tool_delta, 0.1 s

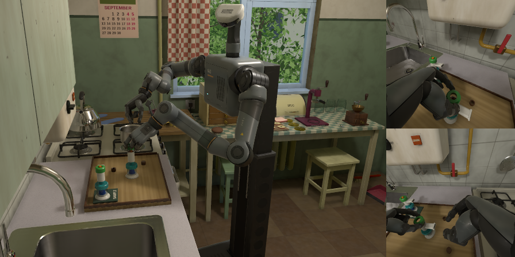R -258 495 1512, 20 78 -59, -98 21 -5, 7, tips 17 30 123, 25 62 125, 6 44 74, -13 40 67. L -254 561 1370, -44 80 41, 54 -13 83, 18, tips 17 -22 124, 25 -68 125, 6 -45 64, -14 -43 56. Camera 726, 1 33 94, 100 -2 0

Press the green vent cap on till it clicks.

R500500500500500500501t500500500i500499500m500500500r500500500 L494499508500500500485t503484497i499515496m500500500r500500500
